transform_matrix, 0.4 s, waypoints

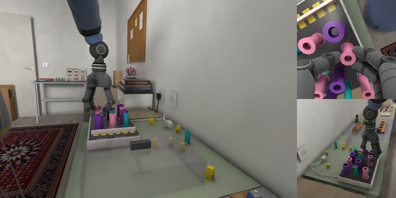R 570 -36 109, -2 2 -100, -86 51 3, 21, tips 0 -22 176, 15 21 178, -15 22 178. Base. Camera 556 -750 301, 32 93 -18, 95 -32 4
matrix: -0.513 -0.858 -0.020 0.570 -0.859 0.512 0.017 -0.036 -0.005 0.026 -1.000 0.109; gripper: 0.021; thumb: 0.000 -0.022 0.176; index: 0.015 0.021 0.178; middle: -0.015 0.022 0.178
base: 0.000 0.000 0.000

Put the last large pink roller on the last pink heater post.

matrix: -0.513 -0.858 -0.019 0.570 -0.859 0.512 0.018 -0.035 -0.006 0.025 -1.000 0.111; gripper: 0.028; thumb: 0.000 -0.026 0.176; index: 0.015 0.025 0.178; middle: -0.015 0.026 0.178
